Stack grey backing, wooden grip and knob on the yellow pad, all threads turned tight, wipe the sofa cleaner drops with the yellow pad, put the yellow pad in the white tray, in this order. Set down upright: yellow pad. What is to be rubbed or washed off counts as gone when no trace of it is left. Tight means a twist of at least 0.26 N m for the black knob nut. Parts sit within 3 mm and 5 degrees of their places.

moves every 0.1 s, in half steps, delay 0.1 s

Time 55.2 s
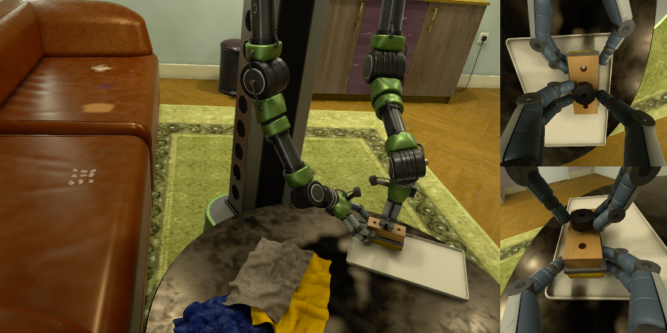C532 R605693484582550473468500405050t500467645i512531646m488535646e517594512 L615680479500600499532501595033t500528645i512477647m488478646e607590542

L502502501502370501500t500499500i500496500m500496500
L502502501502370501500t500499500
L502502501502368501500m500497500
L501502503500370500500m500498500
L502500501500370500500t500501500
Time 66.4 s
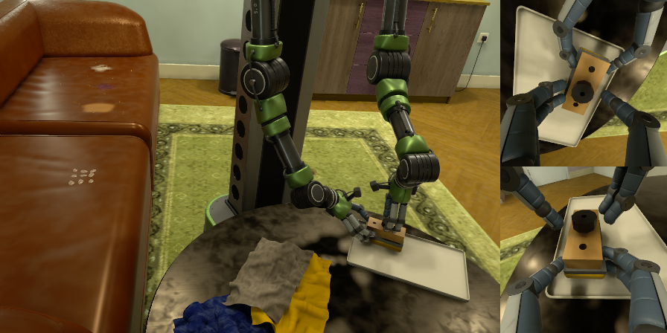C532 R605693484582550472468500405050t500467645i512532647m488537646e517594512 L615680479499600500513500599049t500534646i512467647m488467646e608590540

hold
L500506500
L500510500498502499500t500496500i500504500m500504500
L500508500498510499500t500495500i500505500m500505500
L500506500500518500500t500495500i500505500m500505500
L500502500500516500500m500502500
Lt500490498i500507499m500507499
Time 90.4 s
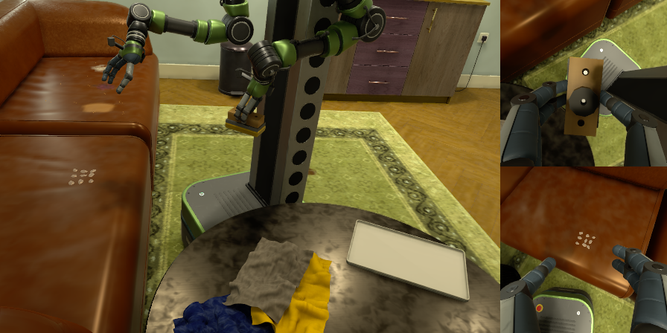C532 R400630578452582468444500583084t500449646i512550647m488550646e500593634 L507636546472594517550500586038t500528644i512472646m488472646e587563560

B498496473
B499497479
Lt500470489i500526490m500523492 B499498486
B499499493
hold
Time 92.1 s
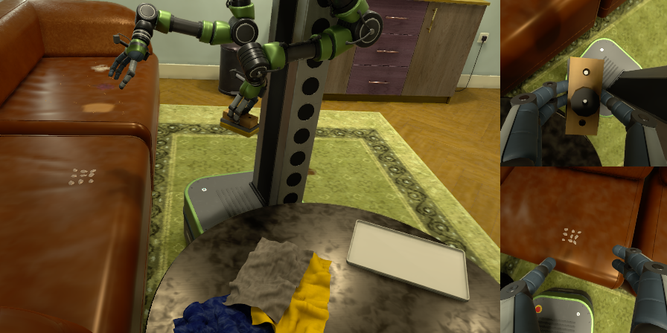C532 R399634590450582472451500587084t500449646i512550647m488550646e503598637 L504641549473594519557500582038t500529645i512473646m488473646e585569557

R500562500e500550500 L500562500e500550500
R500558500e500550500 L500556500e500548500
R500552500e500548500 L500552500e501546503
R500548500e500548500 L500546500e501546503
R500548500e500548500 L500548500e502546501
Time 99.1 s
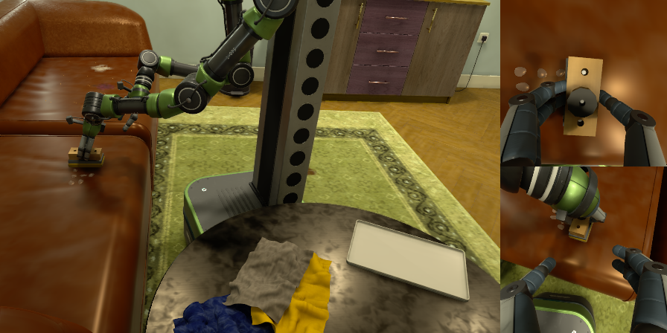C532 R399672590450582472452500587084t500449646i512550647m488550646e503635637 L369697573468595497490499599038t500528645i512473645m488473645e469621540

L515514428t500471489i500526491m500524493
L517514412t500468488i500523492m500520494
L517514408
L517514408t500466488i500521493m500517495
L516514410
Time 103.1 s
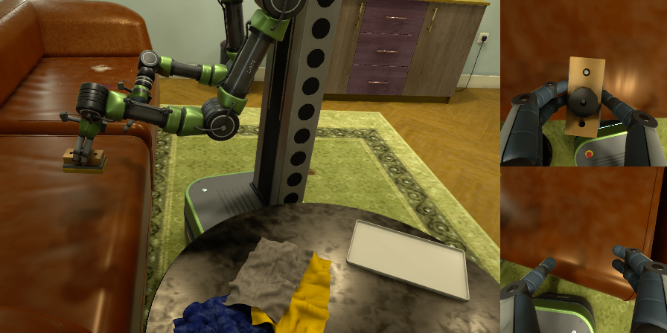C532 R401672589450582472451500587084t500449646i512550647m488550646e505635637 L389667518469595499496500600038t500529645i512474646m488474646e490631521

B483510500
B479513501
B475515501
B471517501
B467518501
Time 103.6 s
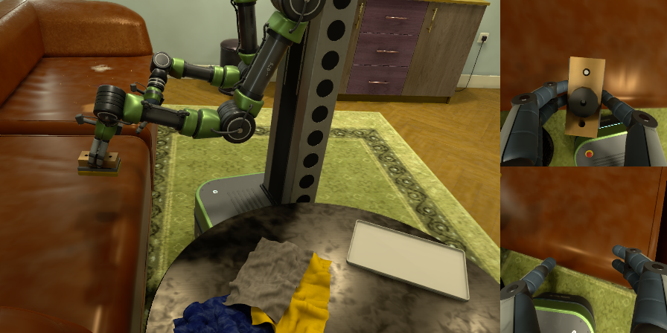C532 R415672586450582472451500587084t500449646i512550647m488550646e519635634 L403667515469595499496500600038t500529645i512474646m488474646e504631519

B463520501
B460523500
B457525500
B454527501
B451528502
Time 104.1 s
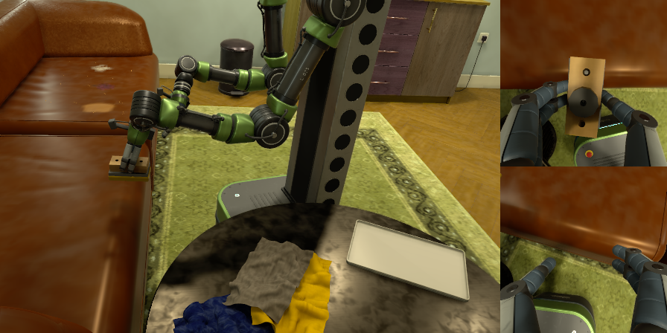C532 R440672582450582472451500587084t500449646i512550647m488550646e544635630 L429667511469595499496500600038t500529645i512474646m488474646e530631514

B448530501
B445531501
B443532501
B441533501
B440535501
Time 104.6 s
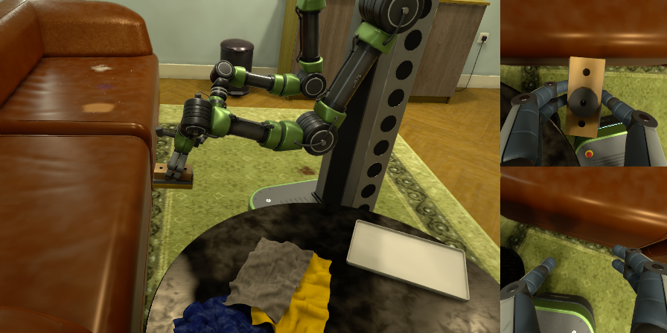C532 R475672576450582472451500587084t500449646i512550647m488550646e578635624 L464667505469595499495500600038t500529645i512474646m488474646e565631508

B438536502
B437536502
B436536501
B436537501
B436537501
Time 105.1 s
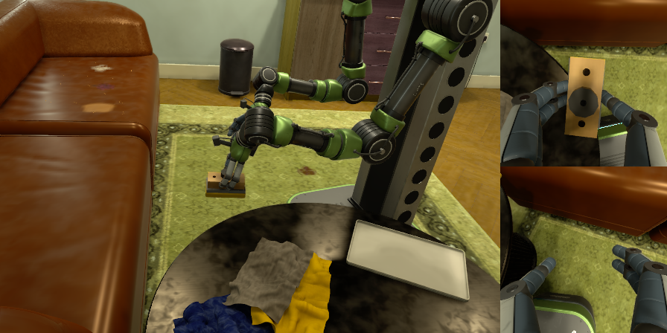C532 R514672568450582471450500587084t500449646i512550647m488550646e618635617 L504666497469595499495500600038t500529645i512474646m488474646e604631501

B436537502
B436537502
B436536501
B437536501
B438535501
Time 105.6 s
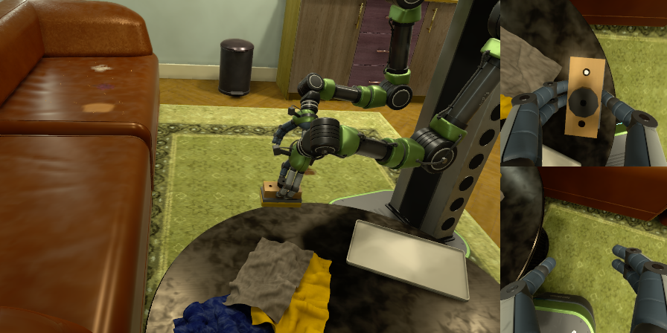C532 R554672561450582471450500586084t500449646i512550647m488550646e657635611 L544666490469595498494500600038t500529645i512474646m488474646e645631495

B440534501
B442533501
B444532502
B445531502
B448530501
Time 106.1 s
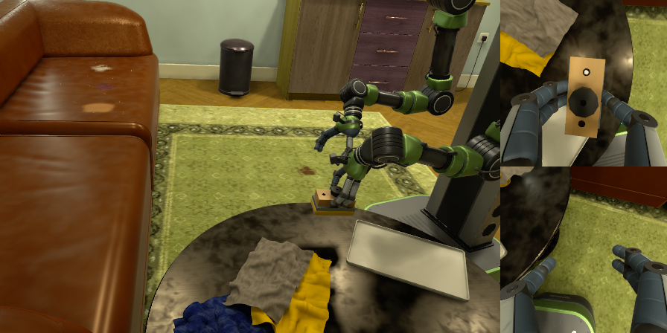C532 R590672555451582471449500586084t500449646i512550647m488550646e693635605 L581667484469595498494500600038t500529645i512474646m488474646e681631489

B451528500
B454526501
B457525501
B461523501
B464521501
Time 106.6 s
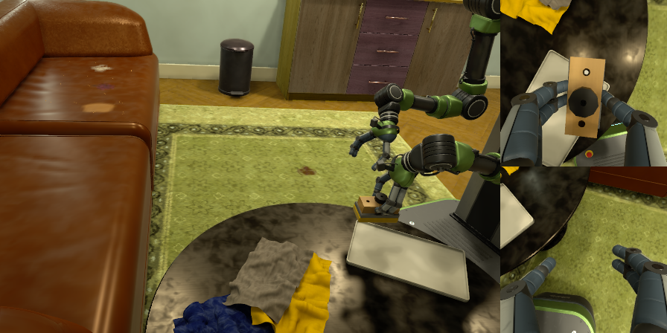C532 R619672550451582471449500586084t500449646i512550647m488550646e721635601 L609666479469595498494500600038t500529645i512474646m488474646e709631485

B468518501
B471516500
B475514500
B480512501
B484509501
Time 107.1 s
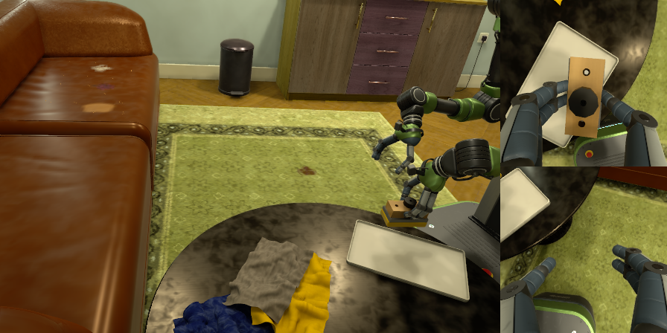C532 R636672548451582471449500586084t500449646i512550647m488550646e738635598 L626666476469595498493500600038t500529645i512474646m488474646e727631482

B488507500
B492505500
hold
hold
hold
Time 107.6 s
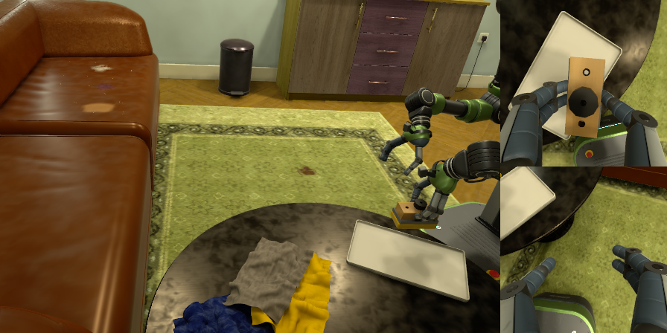C532 R640672547451582471449500586084t500449646i512550647m488550646e742635598 L631667475469595498493500600038t500529645i512474646m488474646e731631482

hold
hold
hold
hold
L494504494498502499500
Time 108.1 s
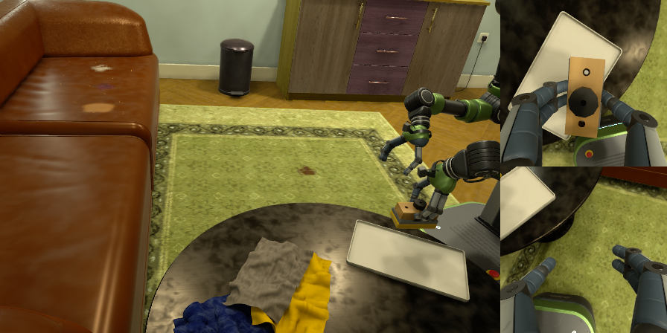C532 R640672547451582470449500586084t500449646i512550647m488550646e742635598 L630667476469595498493500600038t500529645i512474646m488474646e731631482

L484510488497504501500
L468520476493510500500
L454530468490514501500
L448542462488516500500
L450554466491514499500
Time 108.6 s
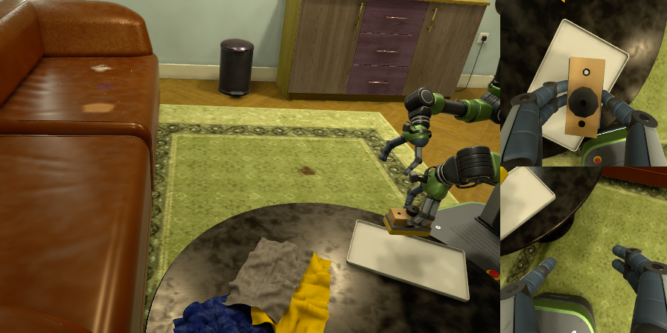C532 R640672547451582470449500586084t500449646i512550647m488550646e742635598 L623672470469595495501505600038t500529645i512474646m488474646e723627479

L466564475
L482568487497504501500
L496560495
L500544500
L502530501
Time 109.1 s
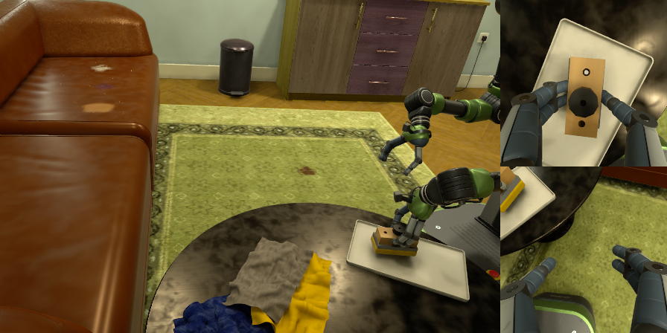C532 R640672547451582470449500586084t500449646i512550647m488550646e742635598 L618686467469595494505508600038t500529645i512474646m488474646e717624477

L502522501
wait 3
L500504500t500483496i500513497m500511497
Lt500501500i500501500m500501500
Lt500502500i500499500m500499500
Lt500502500i500498500m500498500
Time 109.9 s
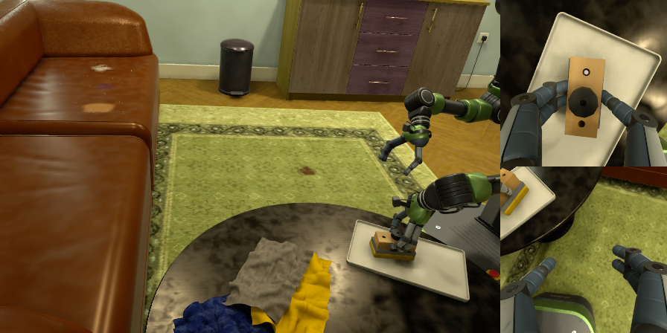C532 R640672547451582470449500586084t500449646i512550647m488550646e742635598 L618688467468595494505508600041t500531645i512473646m488473646e717623477

L502504501t500503500i500497500m500497500
Lt500506500i500493500m500492500
Lt500506500i500493500
Lt500503500
hold
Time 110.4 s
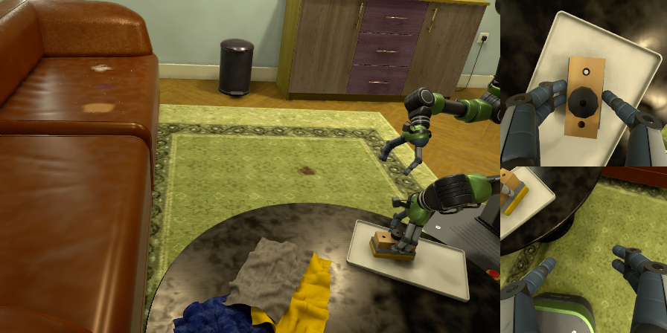C532 R640672547451582470449500586084t500449646i512550647m488550646e742635598 L618688467468595494505508600054t500537645i512466646m488466646e717623477

hold
L500496500
L500486500
L503468499
L504446500
L509424501
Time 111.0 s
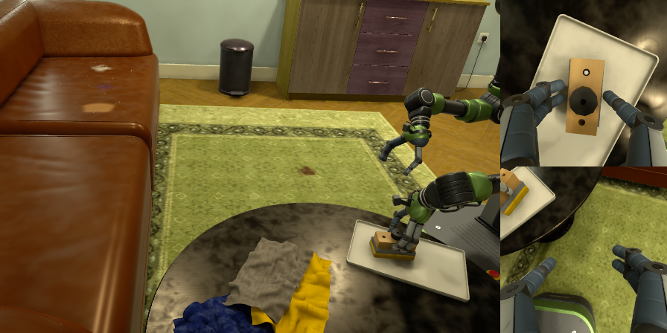C532 R640672547451582470449500586084t500449646i512550647m488550646e742635598 L618685467468595494505508600056t500537645i512464646m488464646e718624477

L517408503
L523404504
L526412506
L523430504
L517450503
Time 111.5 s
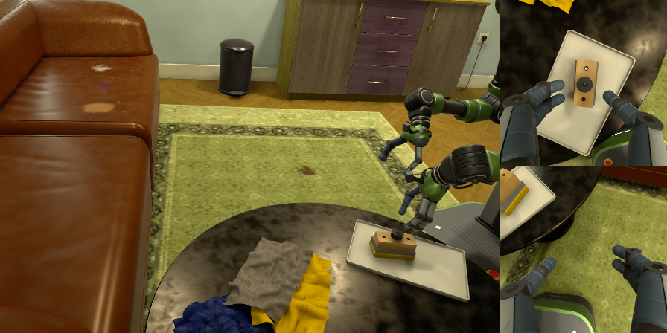C532 R640672547451582470449500586084t500449646i512550647m488550646e742635598 L622665468468595494505508600056t500537645i512464646m488464646e721626478

L511472502
L506488501
hold
hold
hold
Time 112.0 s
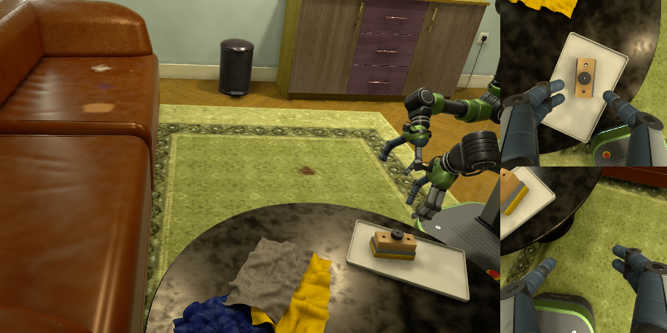C532 R640672547451582470449500586084t500449646i512550647m488550646e742635598 L624659468468595494505508600056t500537645i512464646m488464646e721626478

hold
hold
hold
hold
hold
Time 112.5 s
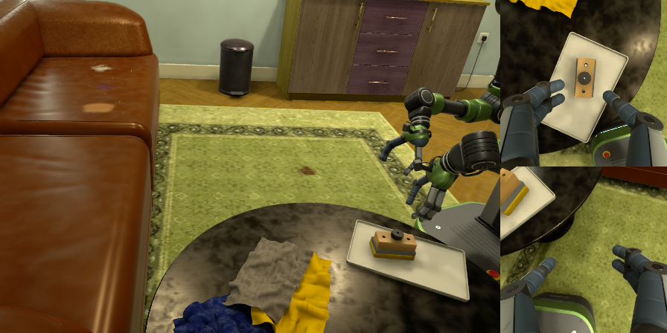C532 R640672547451582470449500586084t500449646i512550647m488550646e742635598 L624659468468595494505508600056t500537645i512464646m488464646e721626478

hold
hold
hold
hold
hold
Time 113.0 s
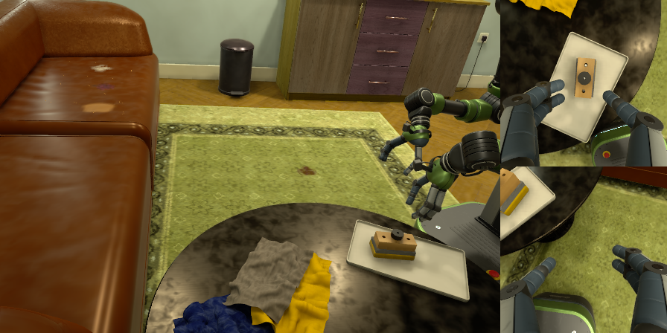C532 R640672547451582470449500586084t500449646i512550647m488550646e742635598 L624659468468595494505508600056t500537645i512464646m488464646e721626478

done
